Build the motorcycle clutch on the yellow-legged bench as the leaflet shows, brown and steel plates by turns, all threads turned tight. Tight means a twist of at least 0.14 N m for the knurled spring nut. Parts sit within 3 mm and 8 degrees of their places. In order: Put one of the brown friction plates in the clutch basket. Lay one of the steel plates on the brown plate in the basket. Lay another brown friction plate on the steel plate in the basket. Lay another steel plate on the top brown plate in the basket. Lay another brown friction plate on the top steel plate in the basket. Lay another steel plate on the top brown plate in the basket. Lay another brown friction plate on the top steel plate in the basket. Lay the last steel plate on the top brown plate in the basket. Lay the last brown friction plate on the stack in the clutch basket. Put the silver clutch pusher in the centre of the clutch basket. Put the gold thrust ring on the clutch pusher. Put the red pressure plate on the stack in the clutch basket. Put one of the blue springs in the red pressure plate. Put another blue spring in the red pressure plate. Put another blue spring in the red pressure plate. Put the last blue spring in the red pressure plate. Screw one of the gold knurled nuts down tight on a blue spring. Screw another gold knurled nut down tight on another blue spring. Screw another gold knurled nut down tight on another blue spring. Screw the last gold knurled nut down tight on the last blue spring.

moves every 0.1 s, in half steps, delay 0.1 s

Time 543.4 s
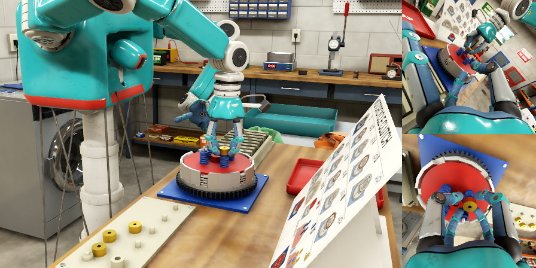C516 R516568464500600499436500423033t500477623i523500623m500523623r477500623e461480430 L508565517527500404500400500012t500513623i596500609m500487623r407500611e523509604

R498498502502396502500
R498498500500396500500e500506498
R500496500500396500500
R498496500500398500500
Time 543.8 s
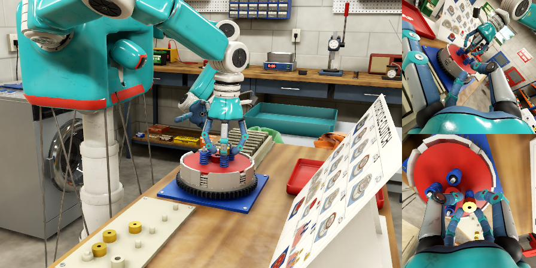C516 R516568465500600500509500400033t500477623i523500623m500523623r477500623e461482429 L508565517527500404500400500012t500513623i596500609m500487623r407500611e523509604

R498498500502398500500
R498498500502396500500
R500496500500396500500
R498496500500398500500e500502500
